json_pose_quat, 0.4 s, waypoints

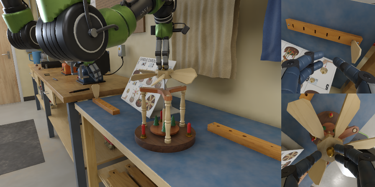R 502 -128 281, 0 0 -100, -88 -48 0, 25, tips 0 -22 145, 12 20 147, -12 20 147. L 576 434 161, 27 -25 -93, 15 97 -22, 18, tips 0 18 145, 12 -17 146, -12 -17 147. Base. Camera -72 -590 361, 68 69 -24, 71 -70 -3
{"right": {"position": [0.502, -0.128, 0.281], "rotation": [0.001, 0.860, -0.511, -0.001], "gripper": 0.025, "thumb": [0.000, -0.022, 0.145], "index": [0.012, 0.020, 0.147], "middle": [-0.012, 0.020, 0.147]}, "left": {"position": [0.576, 0.434, 0.161], "rotation": [0.147, 0.056, 0.980, -0.120], "gripper": 0.018, "thumb": [0.000, 0.018, 0.145], "index": [0.012, -0.017, 0.146], "middle": [-0.012, -0.017, 0.147]}, "base": [0.000, 0.000, 0.000]}

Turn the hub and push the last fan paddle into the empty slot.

{"right": {"position": [0.502, -0.129, 0.282], "rotation": [-0.001, 0.863, -0.505, -0.001], "thumb": [0.000, -0.022, 0.146]}, "left": {"position": [0.590, 0.491, 0.130], "rotation": [0.174, 0.112, 0.978, -0.024], "thumb": [0.000, 0.018, 0.146]}, "base": [0.000, 0.000, 0.001]}
